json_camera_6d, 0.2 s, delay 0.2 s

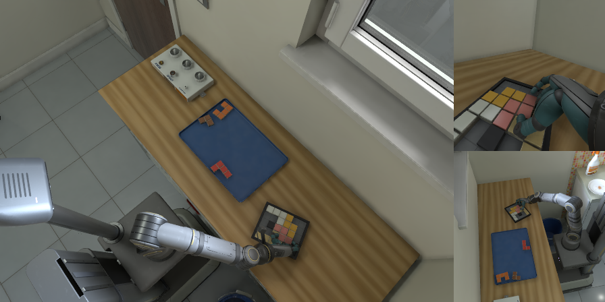R 211 315 1056, 27 -24 93, 91 39 -16, 32, tips 14 9 93, 14 71 95, 6 36 55. Base. Camera 1119, 0 -37 -93
{"arm": {"position": [0.211, 0.315, 1.056], "rotation": [0.329, -0.886, -0.326, 0.906, 0.394, -0.157], "gripper": 0.032, "thumb": [0.014, 0.009, 0.093], "index": [0.014, 0.071, 0.095], "middle": [0.006, 0.036, 0.055]}, "base": [0.000, 0.000, 0.000]}

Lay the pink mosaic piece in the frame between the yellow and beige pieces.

{"arm": {"position": [0.210, 0.305, 1.040], "rotation": [0.300, -0.902, -0.309, 0.923, 0.356, -0.143], "gripper": 0.035, "thumb": [0.015, 0.006, 0.094], "index": [0.013, 0.071, 0.094], "middle": [0.006, 0.036, 0.058]}, "base": [0.000, 0.000, 0.000]}
